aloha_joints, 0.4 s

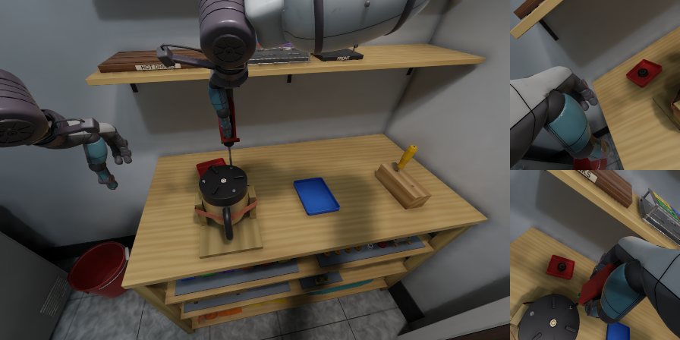R joints 150 32 -115 117 78 -69 89, 675 -19 358, -2 0 -100, 100 -5 -2, 36, tips 19 30 153, 30 84 154, 6 87 154. L joints 115 70 -85 129 62 -75 62, 638 269 279, 1 -1 -100, -100 -1 -1, 74, tips 21 -11 153, 30 -105 155, 6 -105 155. Torso joints 471. Base. Head -10 42. Camera 204 -15 618, 73 -13 -67, -17 -99 0
[2.004, 1.221, -1.476, 2.243, 1.077, -1.316, 1.084, 0.62, 0.021, -0.011, 0.153, 0.030, -0.105, 0.155, 0.006, -0.105, 0.155, 2.617, 0.563, -2.009, 2.041, 1.358, -1.207, 1.561, 0.30, 0.019, 0.030, 0.153, 0.030, 0.084, 0.154, 0.006, 0.087, 0.154, 0.471, 0.000, 0.000, 0.000, -0.173, 0.734]

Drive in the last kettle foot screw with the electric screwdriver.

[2.001, 1.223, -1.478, 2.244, 1.074, -1.314, 1.085, 0.62, 0.021, -0.011, 0.153, 0.030, -0.105, 0.155, 0.006, -0.105, 0.154, 2.602, 0.616, -1.994, 2.051, 1.354, -1.102, 1.358, 0.17, 0.033, 0.069, 0.139, 0.029, 0.060, 0.147, 0.006, 0.073, 0.150, 0.472, 0.000, 0.000, 0.000, -0.176, 0.734]
